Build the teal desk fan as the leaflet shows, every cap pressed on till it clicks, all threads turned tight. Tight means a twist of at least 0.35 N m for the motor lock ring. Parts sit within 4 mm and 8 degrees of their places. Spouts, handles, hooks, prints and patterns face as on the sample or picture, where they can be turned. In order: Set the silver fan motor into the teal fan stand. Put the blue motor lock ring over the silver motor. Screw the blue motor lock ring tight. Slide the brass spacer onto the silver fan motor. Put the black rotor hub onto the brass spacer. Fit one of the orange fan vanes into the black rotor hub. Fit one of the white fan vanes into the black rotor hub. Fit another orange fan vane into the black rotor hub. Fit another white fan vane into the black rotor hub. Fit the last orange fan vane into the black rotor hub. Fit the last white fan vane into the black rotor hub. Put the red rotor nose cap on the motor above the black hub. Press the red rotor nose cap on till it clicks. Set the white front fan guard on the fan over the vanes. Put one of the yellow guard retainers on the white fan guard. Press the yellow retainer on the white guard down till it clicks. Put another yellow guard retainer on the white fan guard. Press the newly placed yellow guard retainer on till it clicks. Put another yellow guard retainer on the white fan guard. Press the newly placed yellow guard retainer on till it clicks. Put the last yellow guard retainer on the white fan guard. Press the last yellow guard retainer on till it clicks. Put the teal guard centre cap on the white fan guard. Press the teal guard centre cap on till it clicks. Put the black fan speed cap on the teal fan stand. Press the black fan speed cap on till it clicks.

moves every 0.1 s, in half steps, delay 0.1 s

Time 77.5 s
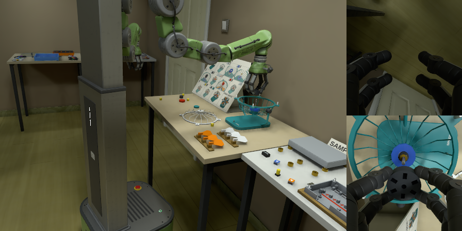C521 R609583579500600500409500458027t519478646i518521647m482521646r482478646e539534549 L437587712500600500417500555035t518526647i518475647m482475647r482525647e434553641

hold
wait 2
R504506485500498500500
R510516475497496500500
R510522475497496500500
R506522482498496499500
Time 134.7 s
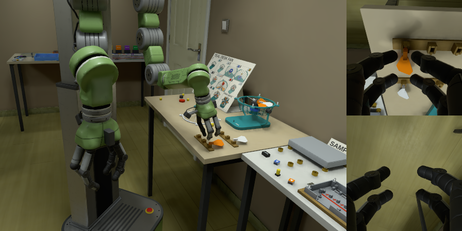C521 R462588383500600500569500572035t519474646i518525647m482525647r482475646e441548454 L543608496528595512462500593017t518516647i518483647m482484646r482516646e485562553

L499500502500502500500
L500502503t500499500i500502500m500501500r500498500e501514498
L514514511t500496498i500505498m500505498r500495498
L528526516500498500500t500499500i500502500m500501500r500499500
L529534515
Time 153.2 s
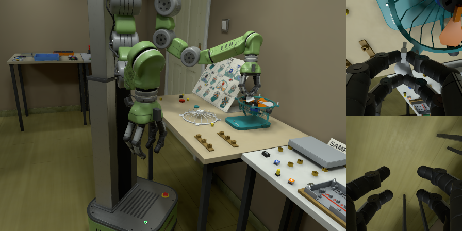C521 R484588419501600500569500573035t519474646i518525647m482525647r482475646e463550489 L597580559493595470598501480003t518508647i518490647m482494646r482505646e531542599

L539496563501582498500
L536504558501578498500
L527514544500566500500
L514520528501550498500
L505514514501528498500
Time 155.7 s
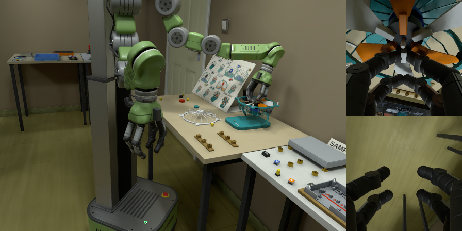C521 R484588419500600500569500573035t519474646i518525647m482525647r482475646e463550489 L605592567469593481567507426003t518508647i518490647m482494646r482505646e549532597

L503502500497476500500
L500502500500484500500
L500502500
hold
hold
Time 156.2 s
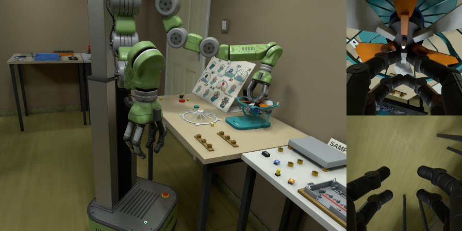C521 R484588419500600500569500573035t519474646i518525647m482525647r482475646e463550489 L606592566472593477577507436003t518508647i518490647m482494646r482505646e548534598

hold
L498504503t500493497i500513494m500508496r500492496
Lt500498499i500504498m500503499r500497499
Lt500501500i500499500m500499500r500501500
Lt500501500m500499500r500501500
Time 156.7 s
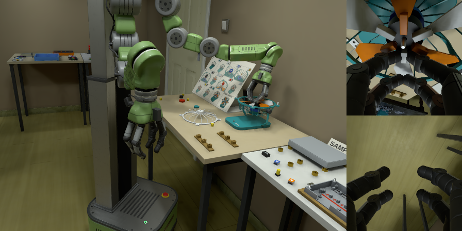C521 R484588419501600500569500573035t519474646i518525647m482525647r482475646e463550489 L606592566472593477577507436004t518509647i518490646m482493646r482506646e548534598

L499502502t500502500i500498501m500498500r500502500
L498498503t500502500i500497501m500498500r500502500
L498488503t500506500i500493501m500495500r500506500
L498476503t500505499i500493500m500495500r500506500
L499468502t500503499i500497499r500506500
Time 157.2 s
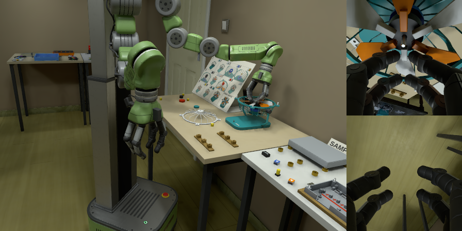C521 R484588419500600500569500573035t519474646i518525647m482525647r482475646e463550489 L606590566472593477577507436015t518515647i518484647m482488646r482511646e548533598

L496468502i500501500m500497501r500504501
L498478503i500502500
hold
hold
hold
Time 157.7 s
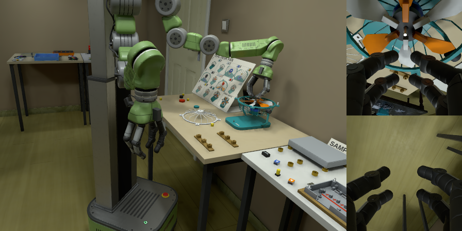C521 R484588419500600500569500573035t519474646i518525647m482525647r482475646e463550489 L606586566472593477577507436015t518515646i518485647m482485647r482515647e548531598

L494484518500490500500t500503501i500497500m500497500r500503500
L486470537501478498500t500508501i500492500m500491500r500509500
L471464566502466497500t500510500i500490500m500489500r500511500
L453468590505456496500
L443472600505452496500e413508544
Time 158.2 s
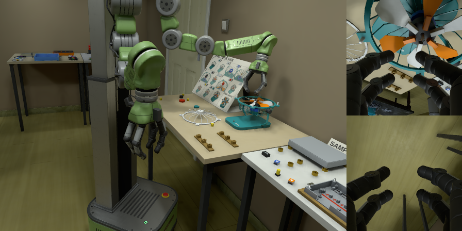C521 R484588419500600500569500573035t519474646i518525647m482525647r482475646e463550489 L601580578480594473589506455033t518525647i518476647m482476647r482524647e537533605

L441478596505452496500
L453486577506462499500
L467494555504472501500
L485496529
L494500511
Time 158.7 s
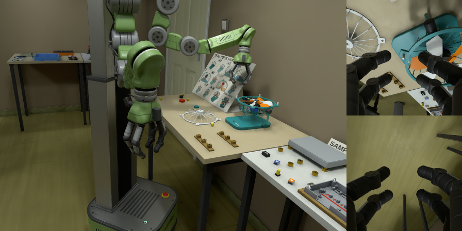C521 R484588419500600500569500573035t519474646i518525647m482525647r482475646e463549489 L591576595491595471599505484035t518526646i518474647m482474647r482526647e522535611

L498500503502500501500
hold
hold
hold
B500495500
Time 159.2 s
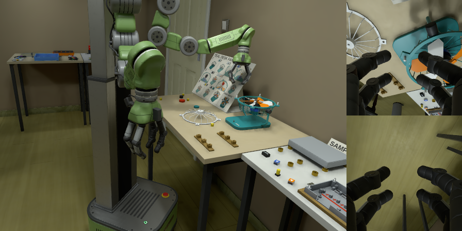C521 R484588419500600500569500573035t519474646i518525647m482525647r482475646e463549489 L591576596491596472599505484035t518526646i518474647m482474647r482526647e522535611

B501487500
B502476500
L496496492500500500500 B503467500
B504458500
B504451500
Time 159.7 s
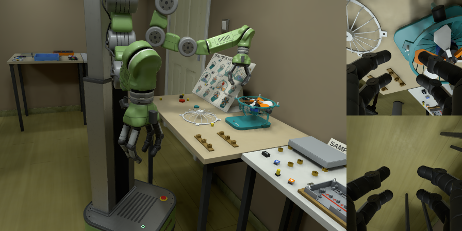C521 R480587407500600500569500573035t519474646i518525647m482525647r482475646e459549476 L587576584490595471599506484035t518526646i518474647m482474647r482526647e518535599

L497498498 B505445500
B505441501
B505439501
B505438500
B505438500
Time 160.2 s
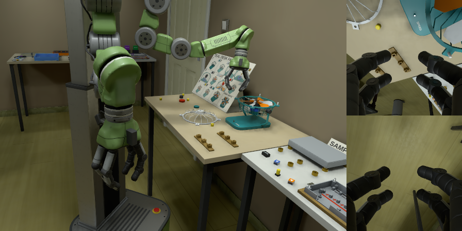C521 R471588378500600500569500573035t519474646i518525647m482525647r482475646e449549448 L577576554490595472599505485035t518526646i518474647m482474647r482526647e508535570

B505440500
B505444500
B505449500
B504456500
B503464500
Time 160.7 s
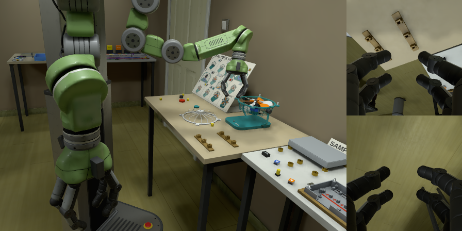C521 R461588348501600501569499573035t519474646i518525647m482525647r482475646e440549421 L567576525490596472599505485035t518526646i518474647m482474647r482526647e499535543

B502473500
B501482501
B501492500
hold
hold
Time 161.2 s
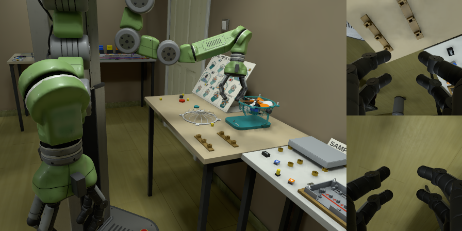C521 R459588343501600500569499573035t519474646i518525647m482525647r482475646e438549413 L565576519490595472599505485035t518526646i518474647m482474647r482526647e497535535

hold
hold
hold
hold
hold
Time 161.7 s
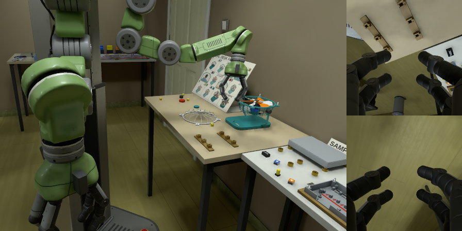C521 R459588343500600500569500573035t519474646i518525647m482525647r482475646e438549413 L565576520490595472599505485035t518526646i518474647m482474647r482526647e497535535

hold
hold
L495502529500490500500e489498507
L489504557503478500500e479500514
L481510587504466498500e470510520
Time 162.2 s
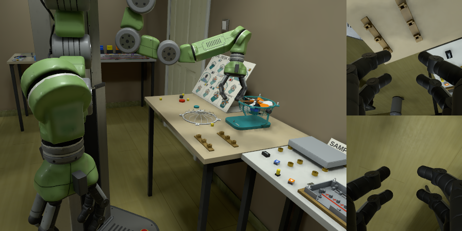C521 R460588343500600500569500573035t519474646i518525647m482525647r482475646e438549413 L565577525492596472600506492035t518526646i518474647m482474647r482526647e495534537

L477518608507458498500e466516521
L473524620507452501500
L470528624507450501500
L467532624509448502500
L466532623509446502500
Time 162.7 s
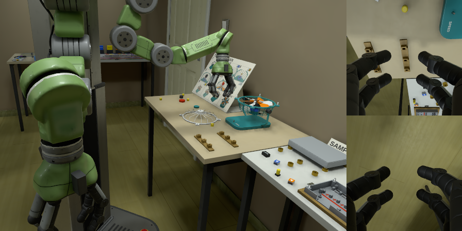C521 R459588343501600500569500573035t519474646i518525647m482525647r482475646e438549413 L558583555504597476594504534035t518526646i518474647m482474647r482526647e486540542

L463532623509446502500
L461532622508444503500
L459530622509444505500
L457530621508444506500
L455530620508442506500
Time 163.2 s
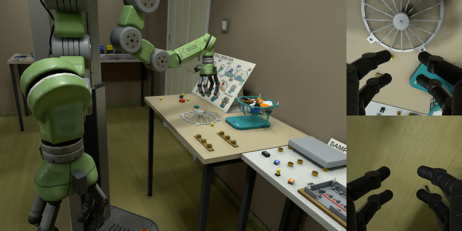C521 R459588343501600500569500573035t519474646i518525647m482525647r482475646e438549413 L548591586511598486566504575035t518526646i518474647m482474647r482526647e483545548

L454530618508440506500
L451528619507440508500
L448530619507440508500
L448528619507440508500
L447530618505438509500
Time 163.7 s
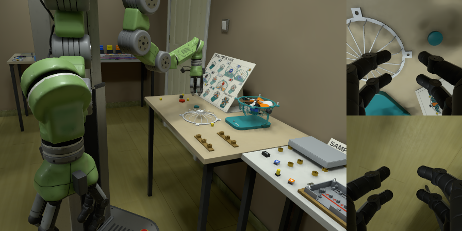C521 R460588343500600500569500573035t519474646i518525647m482525647r482475646e438549413 L536599617509599496519502598035t518526646i518474647m482474647r482526647e485548558

L446530615503438510500
L445530614503436510500
L448530609503438510500
L451532599502444507500
L461526576501456506500
